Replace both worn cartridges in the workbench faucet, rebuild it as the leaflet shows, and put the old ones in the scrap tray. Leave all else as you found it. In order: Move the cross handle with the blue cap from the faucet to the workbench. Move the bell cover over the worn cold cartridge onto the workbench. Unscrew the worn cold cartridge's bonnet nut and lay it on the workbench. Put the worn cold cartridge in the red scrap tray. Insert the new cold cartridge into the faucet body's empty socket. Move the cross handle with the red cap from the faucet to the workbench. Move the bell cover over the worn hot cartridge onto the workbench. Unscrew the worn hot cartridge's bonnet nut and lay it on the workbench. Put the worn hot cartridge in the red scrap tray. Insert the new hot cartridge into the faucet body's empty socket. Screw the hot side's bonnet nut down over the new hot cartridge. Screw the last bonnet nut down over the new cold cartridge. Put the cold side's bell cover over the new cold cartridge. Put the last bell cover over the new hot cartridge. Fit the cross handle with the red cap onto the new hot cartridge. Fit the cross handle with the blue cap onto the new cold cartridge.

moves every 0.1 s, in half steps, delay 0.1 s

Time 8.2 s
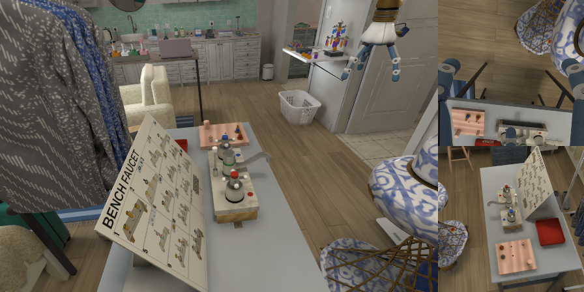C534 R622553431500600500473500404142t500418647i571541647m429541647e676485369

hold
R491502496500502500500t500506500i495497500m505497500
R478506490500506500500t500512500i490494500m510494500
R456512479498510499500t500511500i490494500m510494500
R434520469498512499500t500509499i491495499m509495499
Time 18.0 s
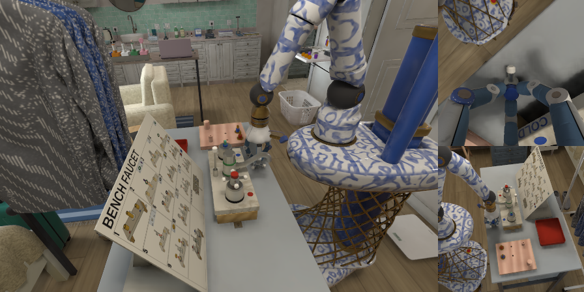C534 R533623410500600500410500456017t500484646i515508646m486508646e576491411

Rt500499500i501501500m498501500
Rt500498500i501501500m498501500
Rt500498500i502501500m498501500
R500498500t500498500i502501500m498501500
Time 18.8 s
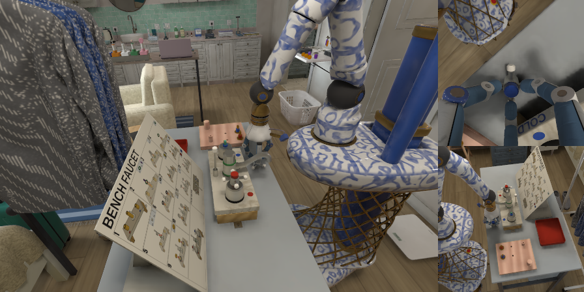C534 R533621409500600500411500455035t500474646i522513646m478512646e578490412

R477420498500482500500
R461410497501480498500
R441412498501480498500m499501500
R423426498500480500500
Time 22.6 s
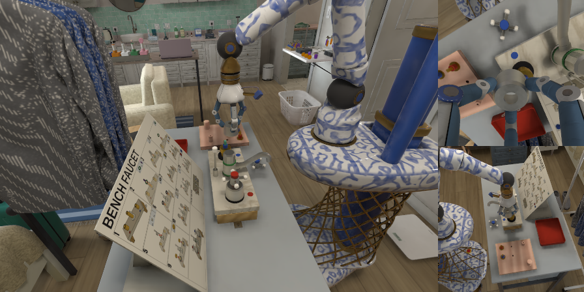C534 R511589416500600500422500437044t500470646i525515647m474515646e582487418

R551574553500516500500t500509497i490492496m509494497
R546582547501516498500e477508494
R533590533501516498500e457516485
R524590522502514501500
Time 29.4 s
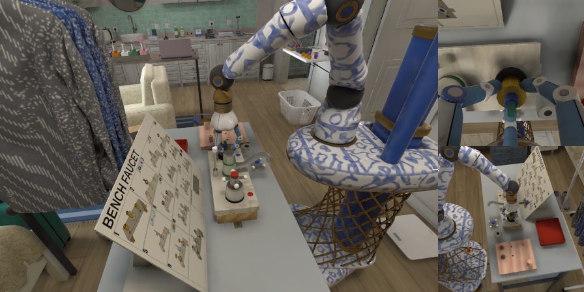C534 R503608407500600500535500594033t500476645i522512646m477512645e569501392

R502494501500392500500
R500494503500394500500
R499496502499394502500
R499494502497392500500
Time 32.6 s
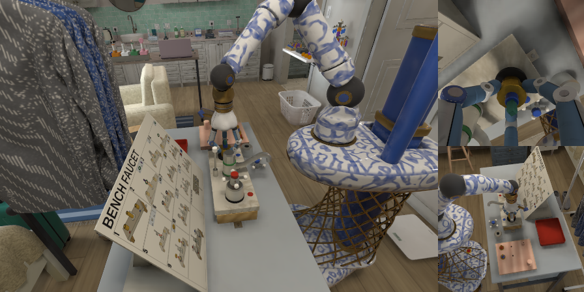C534 R503608408500600500586500551033t500476645i522513646m478513645e561500445

hold
hold
R502496501500504500500t500520491i472485483m528485484
R503494500498506499500t500508497i488494495m512494495e501502508
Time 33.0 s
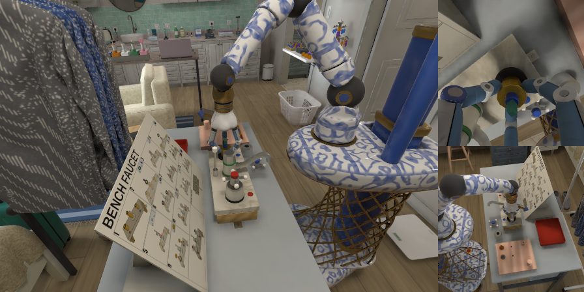C534 R503608408500600501586500551033t500477645i521513646m478513645e561500445

R501494498498506499500t500499500i500501500m500500501e500504514
R500494500500508500500i500501500m499500500e499504512
R500496500500512500500t500499500i500501500m498500500e499504512
R501498498500524500500t500499499i500501499m498500499e499504512
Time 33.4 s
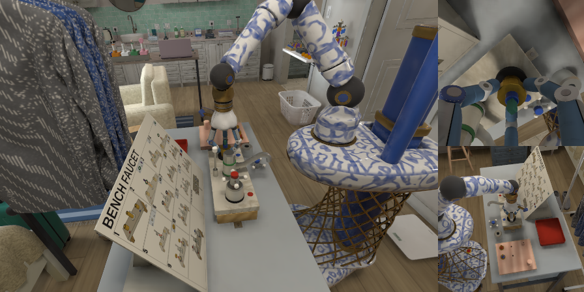C534 R503607408500600500589500545038t500474646i524514646m476514646e560501447

R502500501500556500500t500497499i502502499m497502499
R502500501500588500500t500497500m498501500
R501498498500604500500i503502500
R501498498500606500500t500497501i502501501m498501501
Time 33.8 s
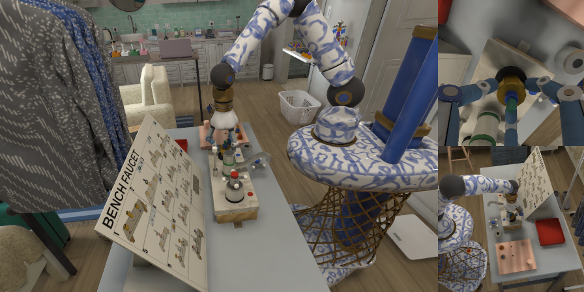C534 R504607408500600500600500497043t500471645i526516646m474515646e561500446

R500500500500606500500t500497501i502501501
R499500502500606500500t500497501
R500500500501606498500m499501500
R500498500501606498500i501500500
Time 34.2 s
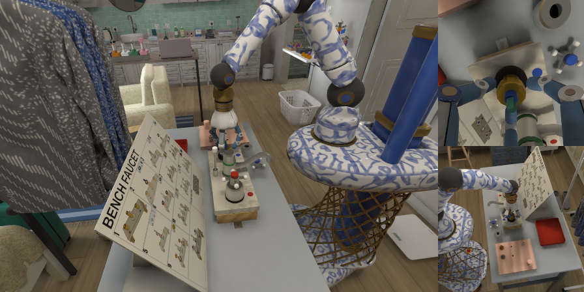C534 R504607408500600499567500426048t500468646i528517647m473516646e563497439

R500498500502604501500t500499500
R500498500502604501500
R500500500500606500500
R500500500500604500500
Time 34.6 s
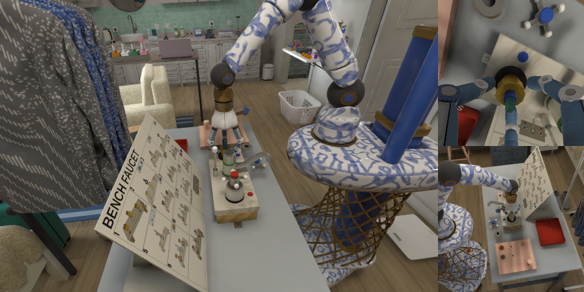C534 R504607407500600500493500400049t500467646i529517647m472516646e564495433

R502500501500604500500
R500500500500606500500
R500500500501606498500
R500498500501604498500
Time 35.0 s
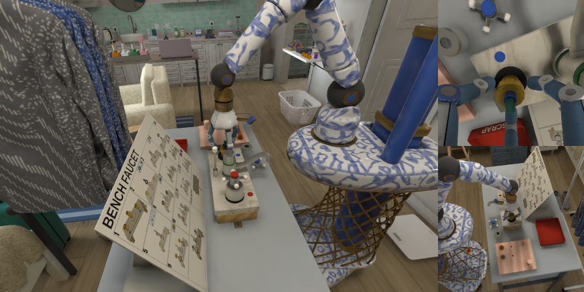C534 R504607407500600500423500436050t500467646i529517647m472517646e565494428

R500498500500604500500
R500500500500604500500
R500500500500606500500
R499500502502606501500
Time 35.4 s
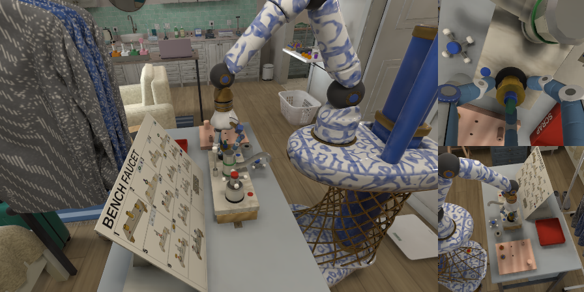C534 R504607407501600500400501510050t500467646i529517647m472517646e566494423

R500500500502606501500
R500500500500606500500
R502498501500606500500
R502498501500606500500
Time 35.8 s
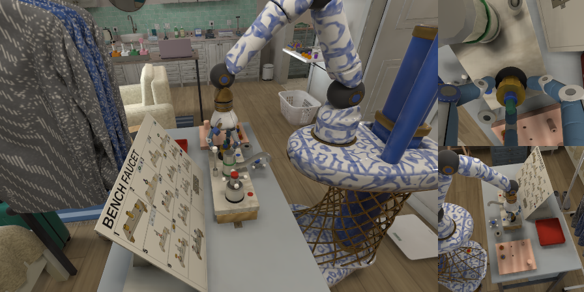C534 R504607408500600500431500572050t500467646i529517647m472517646e567494419

R500500500500604500500
R500500500501606498500
R500500500501606498500
R500500500500604500500
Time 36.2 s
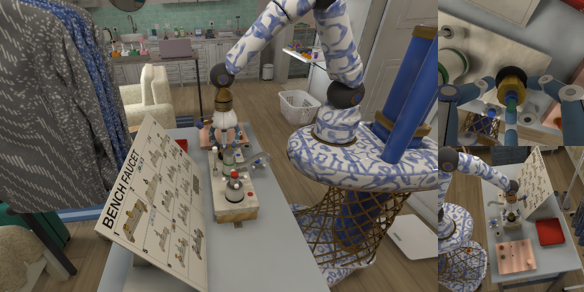C534 R504607408501600500514500599050t500467646i529517647m472517646e568494414

R500500500502604501500
R500500500503606500500
R500500500501606498500
R500500500500604500500
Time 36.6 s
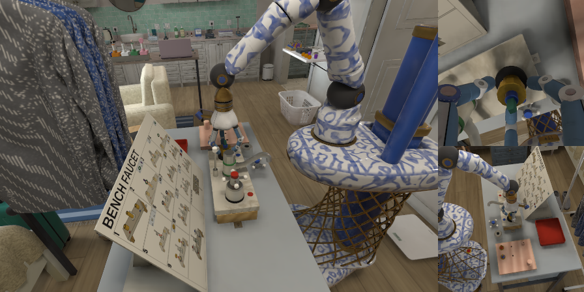C534 R504607408500600500581500559050t500467646i529517647m472517646e568495409

R500500500500592500500e505506469
R503502500501580498500e505514447
R502502501501568498500t500503500i497498500m503498500e506526421
R500498500502540501500t500504500i496497500m504498500e506522436
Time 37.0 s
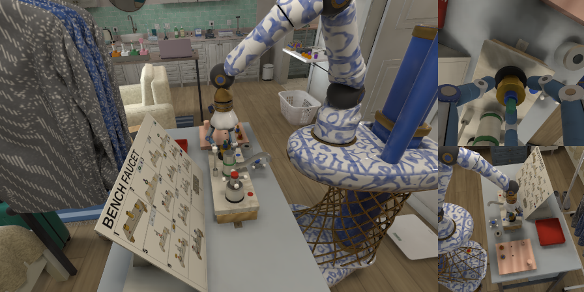C534 R504608408501600500600499495050t500467646i529517647m472517646e569497402

R498498499502516501500t500504500m504498500
R499500502500504500500t500504500i496498500m504498500
Rt500504500i496498500m504497500
Rt500504500i496498500
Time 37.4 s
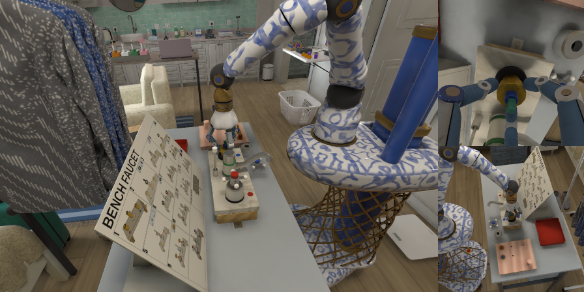C534 R504607408500600500598500482039t500472646i524514647m477514646e570500393

Rt500501500i497499499
Rt500504498i493496497m506497497
Rt500508497i489493495m511494495
R500502500t500509497i488493495m511494495
Rt500508497
Rt500507497i489494495
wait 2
R500500500500454500500i490494496e500504493
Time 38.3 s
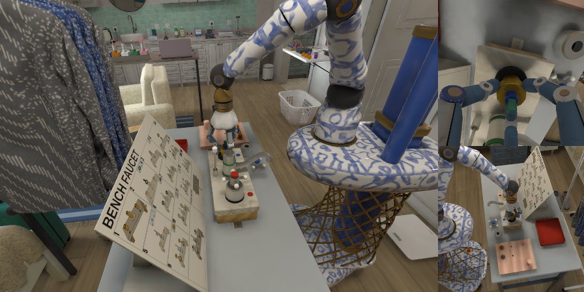C534 R504608408500600500598500483035t500475646i522513646m479512646e569500393

R500500500500408500500
R500500500499394502500t500508497i489493495
R499500502497392500500t500509497i487492495m512494495
R500500500500392500500t500510497i486491494m514493494
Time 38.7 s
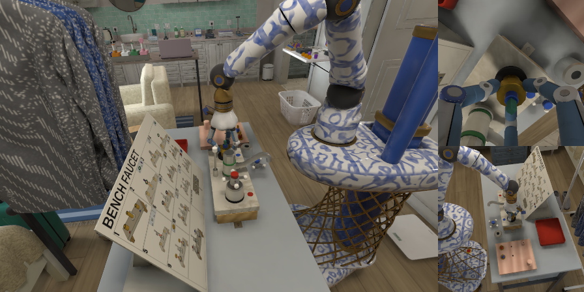C534 R504608408500600500593500536035t500475646i522513646m479512646e569499396

R500500500500394500500t500511496i485491493m515492493
R500500500499392502500
R500500500499392502500i485490493
R498498499500392500500
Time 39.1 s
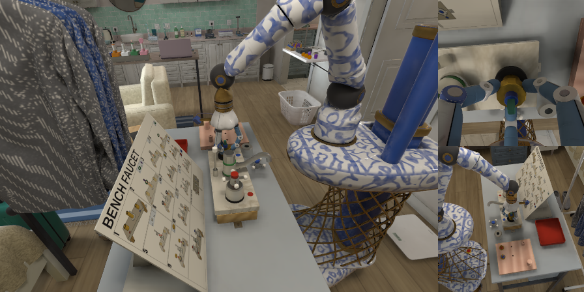C534 R504608408500600500537500593034t500475646i522513646m478512646e569496403

R498500499498392499500
R498500499498392499500
R498498499499394502500
R498498499499392502500
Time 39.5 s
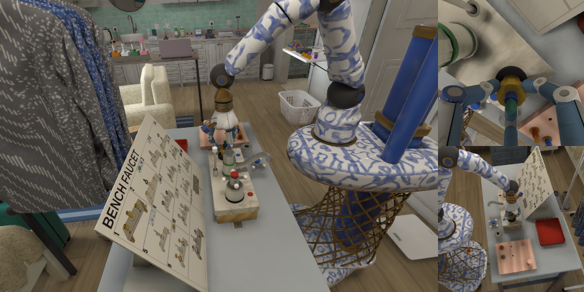C534 R504608408500600500467500594034t500475646i522513646m478512646e568495408

R500500500498392499500
R498500499498392499500
R498498499500392500500
R501498498499392502500i487490493m516494493
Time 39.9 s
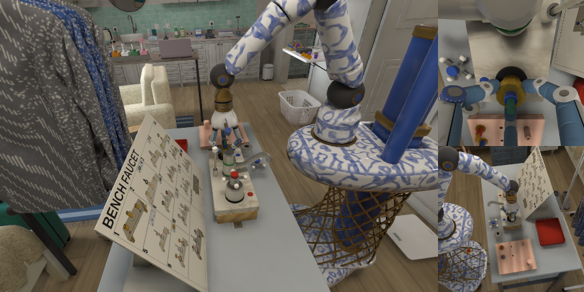C534 R504608408500600500405500531034t500475646i521513646m478512646e567494414

R501500498497392500500
R500498500498392499500
R498498499500392500500
R501500498500392500500
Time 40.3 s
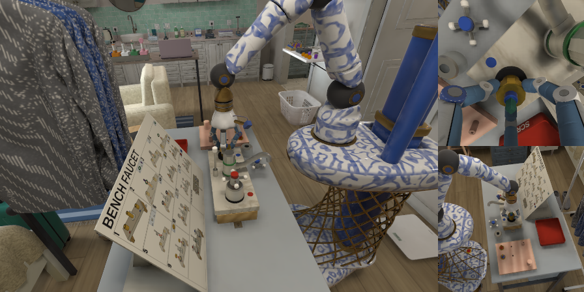C534 R504607408500600500413500451034t500475646i522512646m479512646e567494419

R501498498500392500500
R501498498500394500500
R500498500498392499500
R500498500498390499500
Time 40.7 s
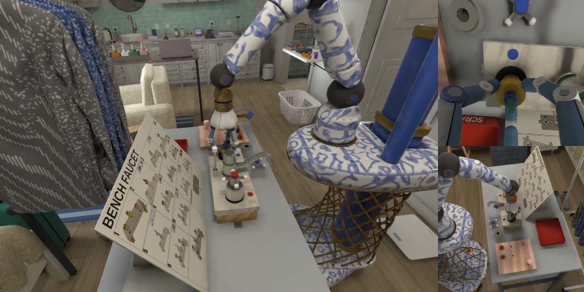C534 R504607408500600500476500403034t500474646i522512646m479512645e566494423

R500498500499392502500
R501498498499392502500i485492493m514493494
R500498500500394500500
R500498500500392500500
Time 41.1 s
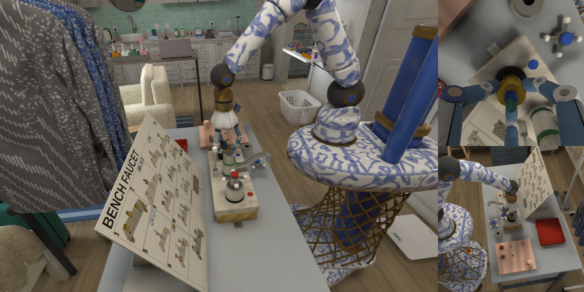C534 R504607408500600500555500417034t500474646i523512646m480513645e565494428

R500498500500392500500
R500498500498392499500
R500498500498394499500
R500500500500406500500
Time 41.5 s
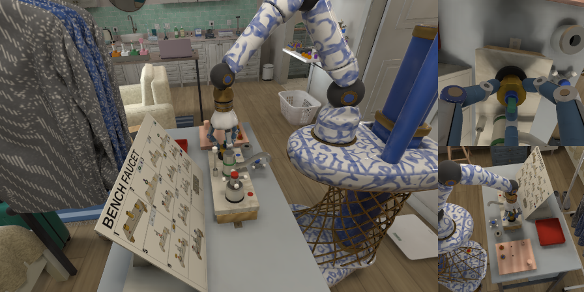C534 R504607408500600500599500484034t500475646i523512646m479513646e564495433

R500500500500418500500e489514544
R500500500500430500500m514491493e482528575
R499498502499462502500
hold
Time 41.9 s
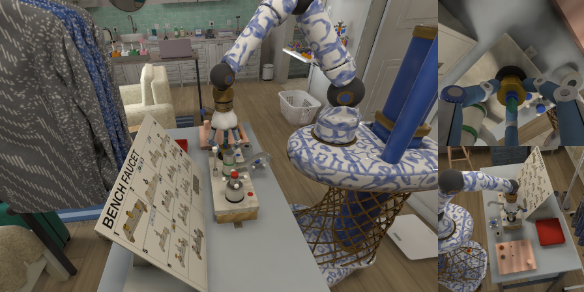C534 R504607408500600500589499546034t500475646i523513646m479513646e561499443

R498500499500500500500
hold
Rt500507497i490494496m510495496e497504508
R500498500500504500500t500502499i498498499m502499499
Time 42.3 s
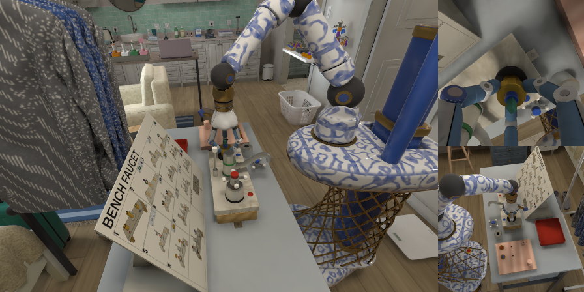C534 R504607408500600500586500551034t500475646i522513646m479512646e561500445

R500498500500506500500t500499500i501500500m499500500
R500500500500506500500t500498500i501501500m499500500
R500500500500508500500t500498500i501501500m499500500
R500498500500514500500t500497500i502501500m498501500
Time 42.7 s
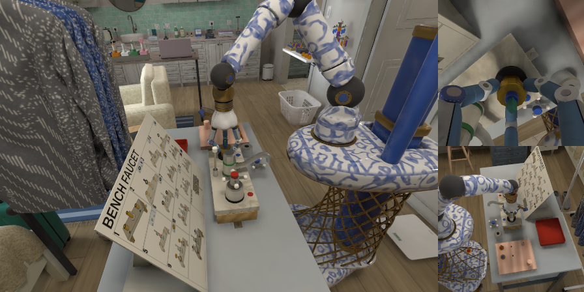C534 R504607408500600500588500548038t500474646i524514646m477514646e561500446

R500498500500530500500t500496500i504502500m496502500
R500498500500564500500t500496500m495502500
R500500500500592500500
R501500498500602500500t500498500i502501500
